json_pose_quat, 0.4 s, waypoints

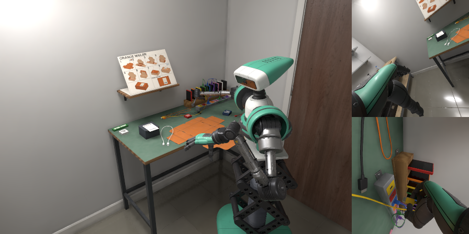R 307 -813 957, -66 -54 -52, 63 -77 0, 3, tips 18 34 106, 18 60 107, 7 45 63, -10 43 56, -22 42 51. L 370 342 1129, 24 -13 -96, -84 46 -27, 96, tips 15 12 123, 21 -106 124, 4 -106 125, -13 -107 122, -28 -104 102. Base. Camera 397 1321 1763, 7 -91 -42, -100 -6 -4
{"right": {"position": [0.307, -0.813, 0.957], "rotation": [0.164, 0.822, 0.293, -0.460], "gripper": 0.003, "thumb": [0.018, 0.034, 0.106], "index": [0.018, 0.060, 0.107], "middle": [0.007, 0.045, 0.063], "ring": [-0.010, 0.043, 0.056], "little": [-0.022, 0.042, 0.051]}, "left": {"position": [0.370, 0.342, 1.129], "rotation": [0.069, -0.505, 0.852, -0.119], "gripper": 0.096, "thumb": [0.015, 0.012, 0.123], "index": [0.021, -0.106, 0.124], "middle": [0.004, -0.106, 0.125], "ring": [-0.013, -0.107, 0.122], "little": [-0.028, -0.104, 0.102]}, "base": [0.000, 0.000, 0.000]}

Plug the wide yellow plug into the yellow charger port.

{"right": {"position": [0.322, -0.832, 0.920], "rotation": [0.167, 0.823, 0.296, -0.456], "gripper": 0.000, "thumb": [0.019, 0.046, 0.100], "index": [0.020, 0.048, 0.101], "little": [-0.021, 0.042, 0.051]}, "left": {"position": [0.370, 0.341, 1.129]}}
